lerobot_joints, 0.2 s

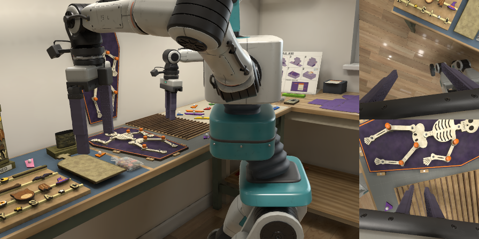R joints 69 86 -68 124 90 -88 -1, 353 -371 90, 5 4 -100, 62 -79 0, 30. L joints -13 117 27 114 119 -90 34, 360 362 237, 0 0 -100, 0 -100 0, 128. Torso joints 323. Base. Camera 31 1057 478, 19 -95 -27, -98 -18 -4
{"right_j1.pos": 68.8, "right_j2.pos": 86.1, "right_j3.pos": -67.8, "right_j4.pos": 123.9, "right_j5.pos": 89.6, "right_j6.pos": -87.9, "right_j7.pos": -0.5, "right_grip.pos": 23, "left_j1.pos": -13.1, "left_j2.pos": 116.7, "left_j3.pos": 27.1, "left_j4.pos": 114.2, "left_j5.pos": 118.7, "left_j6.pos": -89.9, "left_j7.pos": 33.7, "left_grip.pos": 100, "t1.pos": 323.1, "forward.pos": 0.0, "left.pos": 0.0, "turn_left.pos": 0.0}

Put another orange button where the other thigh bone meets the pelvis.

{"right_j1.pos": 66.6, "right_j2.pos": 100.2, "right_j3.pos": -68.9, "right_j4.pos": 128.8, "right_j5.pos": 92.6, "right_j6.pos": -80.8, "right_j7.pos": -8.9, "right_grip.pos": 23, "left_j1.pos": -13.1, "left_j2.pos": 116.6, "left_j3.pos": 27.1, "left_j4.pos": 114.3, "left_j5.pos": 118.6, "left_j6.pos": -89.9, "left_j7.pos": 33.8, "left_grip.pos": 100, "t1.pos": 323.2, "forward.pos": 0.1, "left.pos": 0.0, "turn_left.pos": 0.0}
